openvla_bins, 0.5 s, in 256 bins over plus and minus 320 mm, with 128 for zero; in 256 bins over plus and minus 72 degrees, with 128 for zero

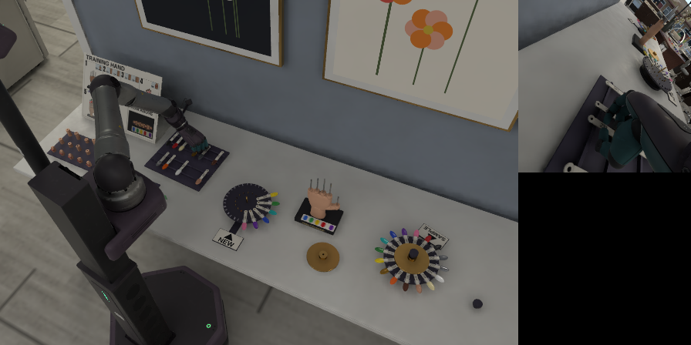R -258 -100 2013, 4 63 77, 86 37 -34, 0, tips 18 35 105, 19 57 107, 6 43 71, -10 41 63, -21 39 56. Base. Camera 1501, -4 -63 -78

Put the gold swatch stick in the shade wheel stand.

128 125 124 128 128 128 0 128 128 128 128 128 128 128 128 126 128 128 126 128 128 127 128 128 128
